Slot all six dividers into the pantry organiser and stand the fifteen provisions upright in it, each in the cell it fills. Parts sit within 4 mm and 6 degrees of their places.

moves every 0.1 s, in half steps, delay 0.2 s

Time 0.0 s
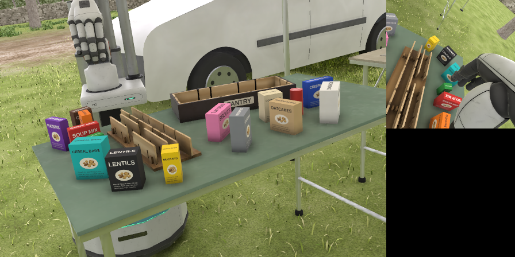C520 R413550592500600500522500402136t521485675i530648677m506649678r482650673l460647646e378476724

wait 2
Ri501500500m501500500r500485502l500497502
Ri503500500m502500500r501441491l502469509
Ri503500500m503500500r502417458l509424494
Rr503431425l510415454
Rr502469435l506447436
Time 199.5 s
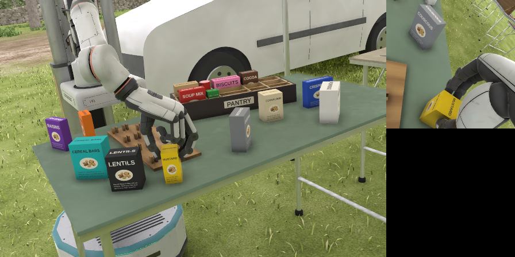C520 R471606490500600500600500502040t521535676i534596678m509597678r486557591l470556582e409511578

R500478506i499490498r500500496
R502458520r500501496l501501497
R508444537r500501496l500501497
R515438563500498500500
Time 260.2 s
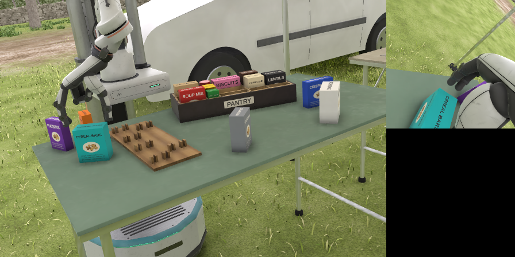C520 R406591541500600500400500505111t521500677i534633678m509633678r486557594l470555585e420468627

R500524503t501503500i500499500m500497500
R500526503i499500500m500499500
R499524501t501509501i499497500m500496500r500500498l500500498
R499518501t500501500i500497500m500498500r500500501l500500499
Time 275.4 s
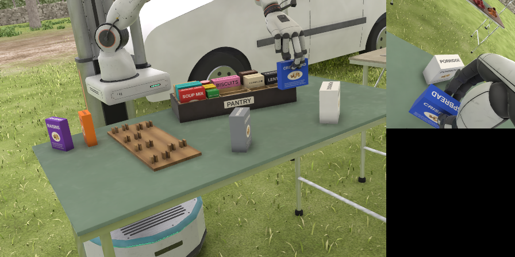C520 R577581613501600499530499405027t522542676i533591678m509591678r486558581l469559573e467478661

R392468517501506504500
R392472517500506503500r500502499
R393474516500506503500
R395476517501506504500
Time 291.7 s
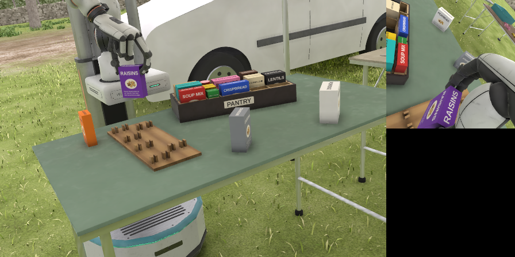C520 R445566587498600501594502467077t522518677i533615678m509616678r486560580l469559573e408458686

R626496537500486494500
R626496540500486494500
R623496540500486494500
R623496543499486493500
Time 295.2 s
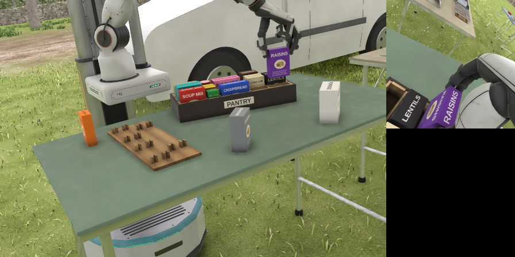C520 R574577631500600500598500521077t522518677i533615678m509616678r486560580l469559573e455471653

R499520501
R497514503
R496508501
R496504501
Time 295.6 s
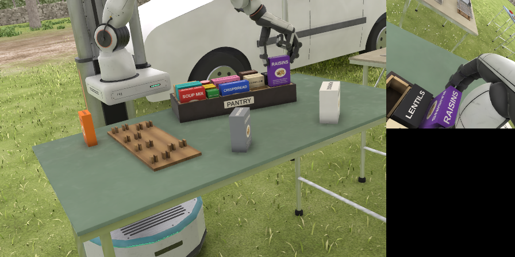C520 R574583631499600500598501521077t522518677i533615678m509616678r486560580l469559573e457472653

R497498500
hold
hold
hold
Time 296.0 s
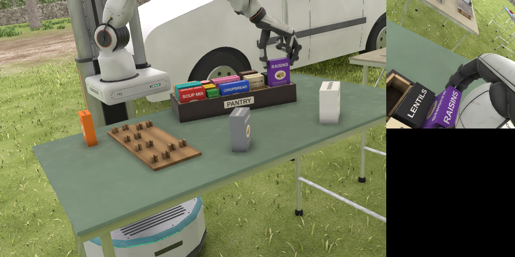C520 R574585631499600500598500521077t522518677i533615678m509616678r486560580l469559573e457472653

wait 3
R497500500
R497506500
R497524500
R497538500
R496546501
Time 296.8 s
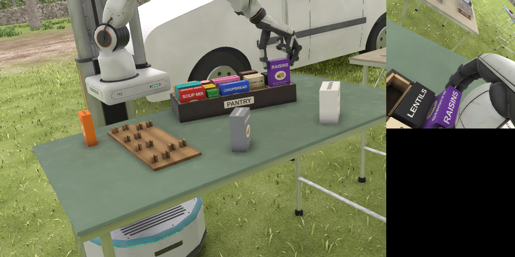C520 R574586631500600500598500521077t522518677i533615678m509616678r486560580l469559573e458473652

R497542503500500500500
R499528501
R497516500t500515498i500493499m499493499
Rt500505500i500498500m500497500
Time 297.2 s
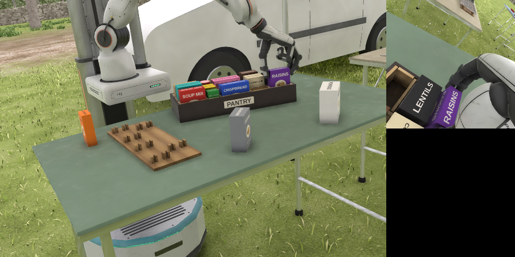C520 R574596631499600500598501521077t522518677i533615678m509616678r486560580l469559573e462476651

Rt500499500i500501500m500501500
Rt500499500i500501500m500501500
Rt500499500i500502500m500502500
Rt500499500i500502500m500502500
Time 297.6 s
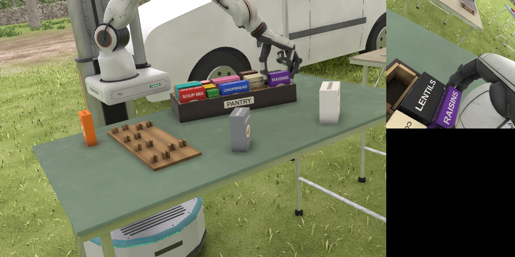C520 R574598631499600500598501521081t521515677i534617678m509617678r486560580l469559573e462476651

Rt500496500i500505500m500505500r500499502l500499502
Rt500495500i500504500m500504500r501496504l500500504
Rt500497500r500498508l500499505
Rr500499506l502496505
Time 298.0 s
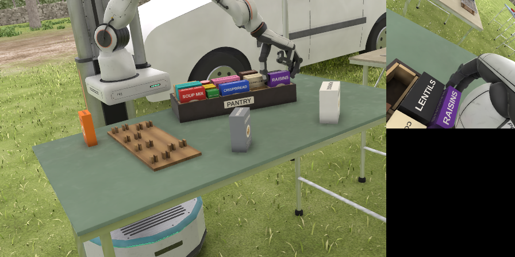C520 R574598631499600500598501521089t521511677i534621678m509621678r486558582l469559574e462476651

R499496501r500500504l501497505
R499482501r500500503l500500504
R496466498t500503500i500497500m500497500r500500506l500500505
R490446490500502500500t500508500i500492500m500492500
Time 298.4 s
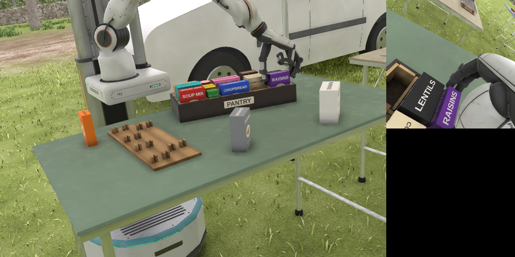C520 R574596631499600500598501521090t521510677i534622678m509622678r486557589l469556581e462476651

R482438475500504500500t500512500i500488500m500488500
R472452450500508500500t500511500i500488500m500488500
R459476425500512500500t500509500i500495500m500495500
R453492412501514501500t500502500i500497500m500497500
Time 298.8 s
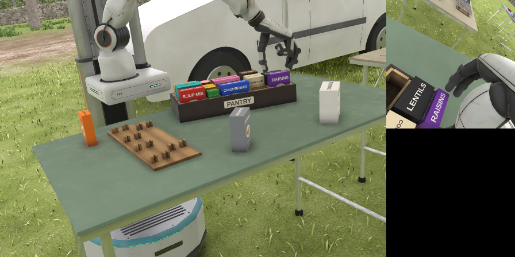C520 R570585625500600500598500517068t521521677i534610678m509610678r486557594l469555585e456472651

R450500407501514501500t500502500
R449504402500516500500t500502500i500497500m500497500r500500499
R449504402499516501500t500501500i500499500m500499500r499500500
R449504405499514501500t500501500r499500500
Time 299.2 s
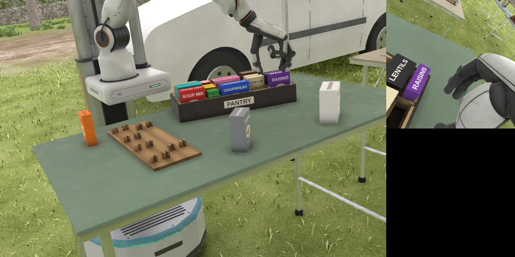C520 R560585604500600501600500506060t522525677i534607678m509607678r486557594l469555585e451471645

R447504404497516500500r500500501
R449504405497516500500
R449502405499516501500
R449504405499516501500
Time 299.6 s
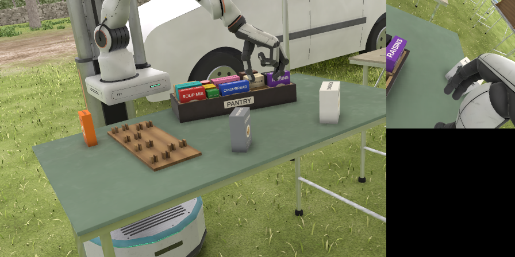C520 R549586583500600501600500494059t522526677i534606678m509606678r486557594l469555585e447471638

R449504402499516501500
R449504402497514500500
R447504404497514500500
R449502405500516500500
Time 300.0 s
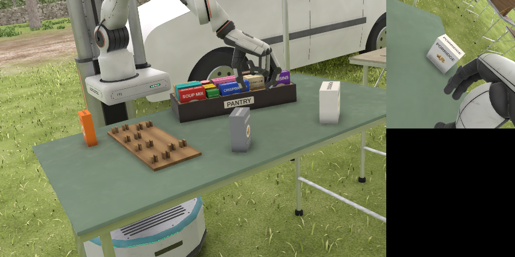C520 R538588561500600501598500482059t522526677i534606678m509606678r486557594l469555585e445474630

R450502407500516500500
R451504408497516500500
R454504417497514500500
R466502438497510500500
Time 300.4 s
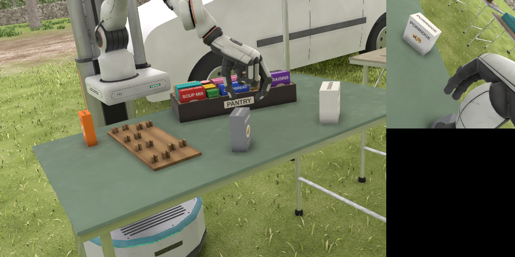C520 R527589540500600501596500471059t522526677i534606678m509606678r486557594l469555585e443479622

R478500460497506500500
R489498483
hold
hold
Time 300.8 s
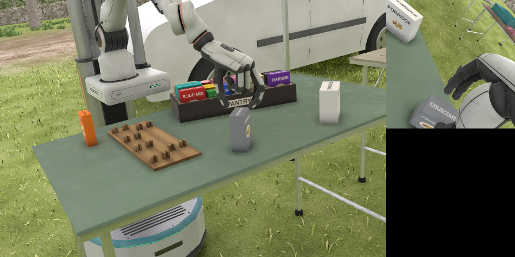C520 R522589530500600501594500466059t522526677i534606678m509606678r486557594l469555585e441482617

hold
R499498501
hold
R499500501
R499504501
R499512501
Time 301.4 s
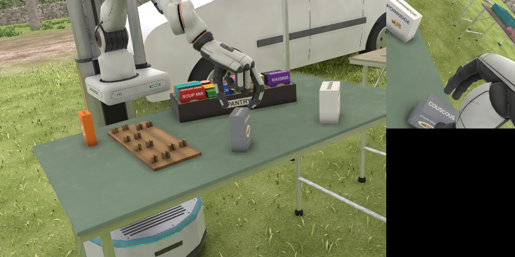C520 R522589530500600500594500466059t522526677i534606678m509606678r486557594l469555585e442482617

R499520501
R497524500t500502500i500499500m500499500
R499524501t500507499i500497499m500497499r500500498l501500499
R499518501500502500500t500502500i500498500m500498500r500500499l501500500
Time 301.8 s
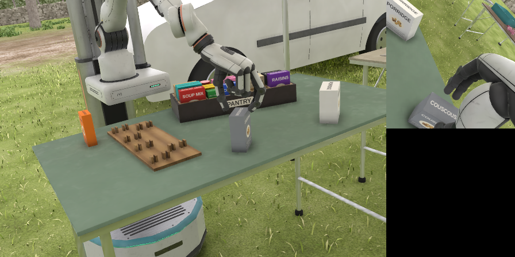C520 R522593530500600500594500466059t522526677i534606678m509606678r486557594l469555585e442483616

R499512501t500504500i500498500m500498500
R499506501t500508499i500496500m500496500r500501497l500501497
Rt500504500i500496500m500496500r500500501l500500501
Rt500503500i500496500m500496500l500500501
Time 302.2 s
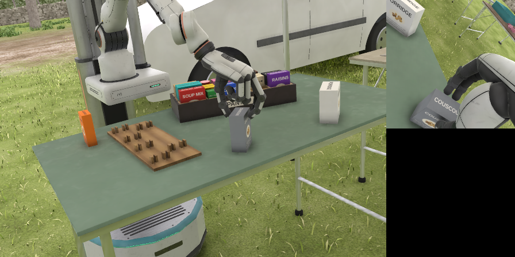C520 R522597530500600500594500465051t522531677i534604678m509604678r486557593l470555584e443484615

Rt500497500i500496500m500496500r500500502
Ri500496500m500496500
Rt500498500i500496500m500500501
Rt500507499i500499499m500499499r500500499l500500499
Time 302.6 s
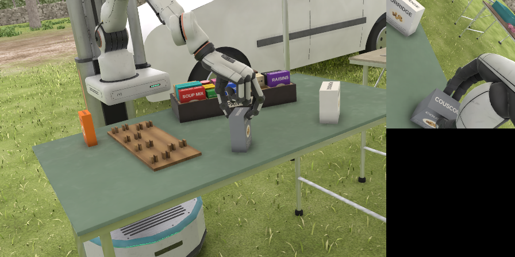C520 R522597530500600500594500465044t521532676i534598678m509598678r486557594l470556585e443484615

Rt501514498i499496499m500495498r500500496l501500496
Rt501519496i499493498m500492497
Ri499491498r500500496l501501496
R499494501i499491498m499491497r500500496l501501496
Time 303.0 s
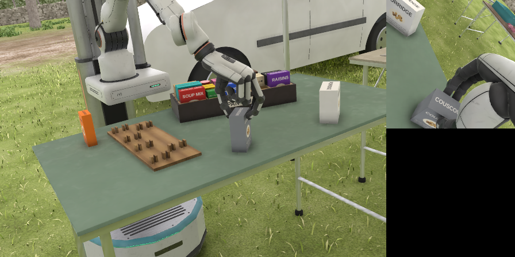C520 R522597530500600500594500465040t521536676i533597678m509598677r486557590l470556581e443484615

R499488501r500500496
R501474510500494500500i499491498r500501496l500501497
R508458526500488500500r500501496l500501497
R516448549500478500500
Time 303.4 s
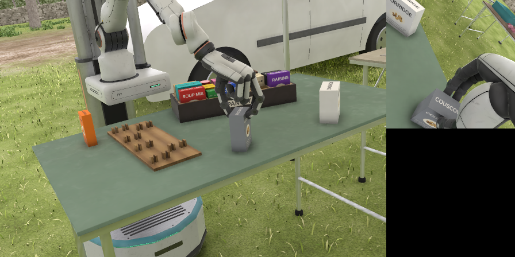C520 R522595531500600501594500467040t521536676i533597677m509597677r486557586l470557577e443483616

R522452573500466500500t501517496r499501496l500501497
R526458586500460500500
R530460590500458500500
R530462593503456500500r500502498l500501499
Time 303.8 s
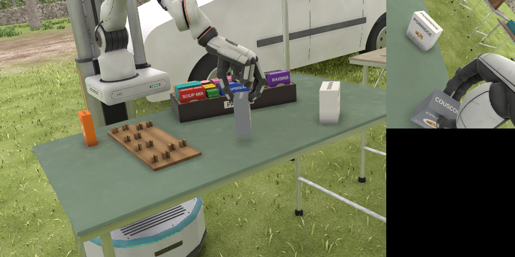C520 R527586545500600499599500489039t521536676i533597677m509597677r486558581l469559574e442478622

R532462594503456500500
R530462593503456500500
R529460594503456500500m500492498r499502499
R530462596504456502500
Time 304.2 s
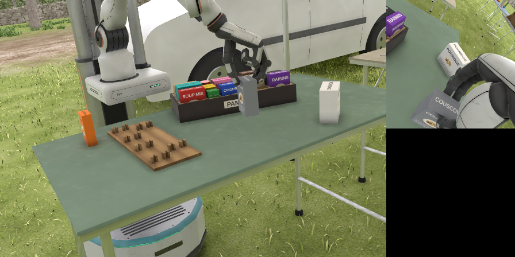C520 R535578565500600499597500522039t521536676i533597677m509597677r486560580l469560573e444475629

R532460594503456500500
R530460593503456500500
R529462594503456500500
R532464594503456500500
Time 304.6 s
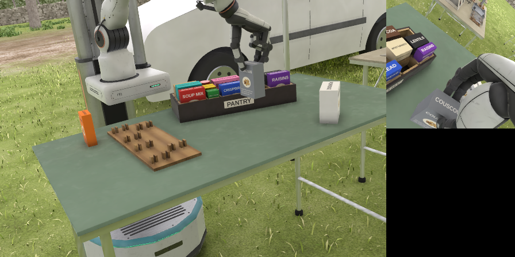C520 R542570586500600499584500553039t521536676i534597677m509597678r485561579l469560572e447473634

R532464594504454502500
R530468596503456503500
R531474597501454501500
R531480597503454500500
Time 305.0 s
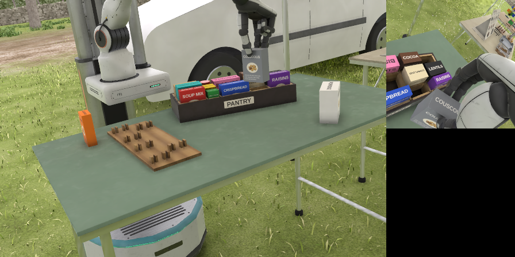C520 R549563607500600499562501579039t521536676i534597677m509597678r485561579l469560572e452474639

R531488600503454500500
R531494600503454500500
R531496600503454500500
R533498598501454501500
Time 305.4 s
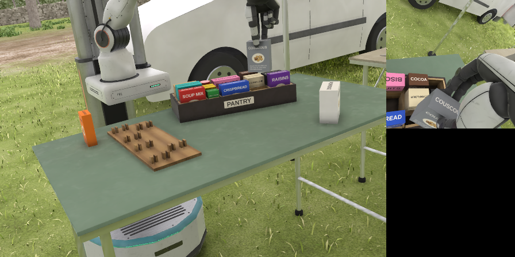C520 R556560628500600499530501595039t521536676i534597677m509597678r485561579l469560572e461478644

R533498598501454501500
R530504596503456500500
R526512586503462500500
R518514566500470500500
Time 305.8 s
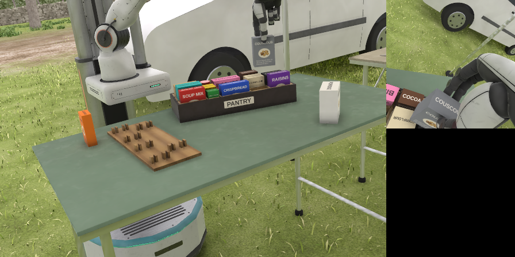C520 R564561650500600500495500600039t521536676i534597677m509597678r485561579l469560572e473486650

R510514540500482500500
R502510517503492500500
R498504504
hold
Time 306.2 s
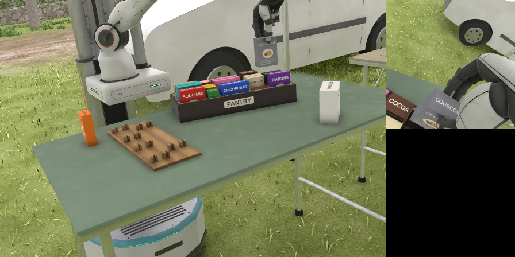C520 R567565659500600500479500598039t521536676i534597677m509597678r485561579l469560572e479492654

hold
hold
R497498500
R499500499499502499500
R499510499500502497500
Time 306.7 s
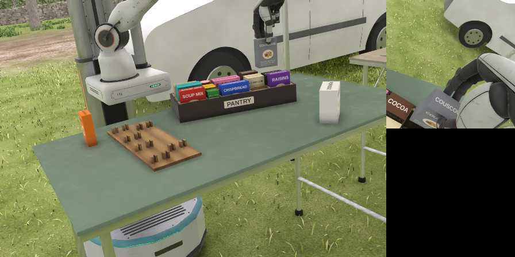C520 R567565659500600501479499598039t521536676i534597677m509597678r485561579l469560572e479493653

R497522500500502497500
R496534498
R497540500
R497538500
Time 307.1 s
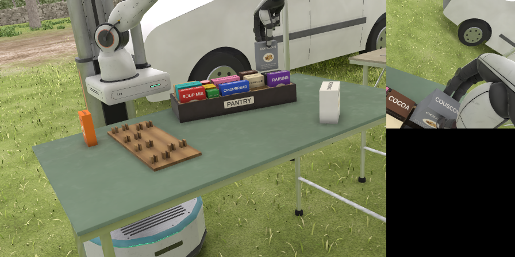C520 R567571659501600500481500598039t521536676i534597677m509597678r485561579l469560572e479492653

R497532500
R497522500
R496514501
R496506501
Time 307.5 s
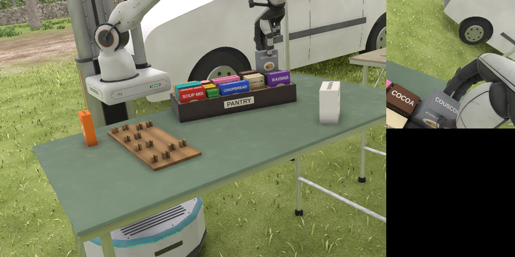C520 R567579659501600500481500598039t521536676i534597677m509597678r485561579l469560572e480494653

R497502500
R499498501
hold
hold
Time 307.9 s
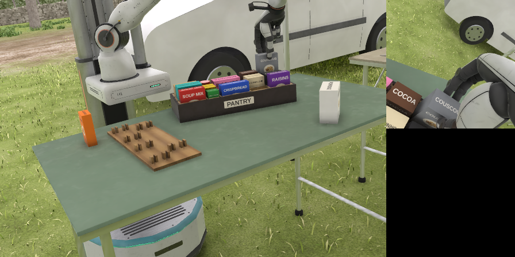C520 R567581659501600500481500598039t521536676i534597677m509597678r485561579l469560572e480494653

hold
R496500501
R496508501
R497522500
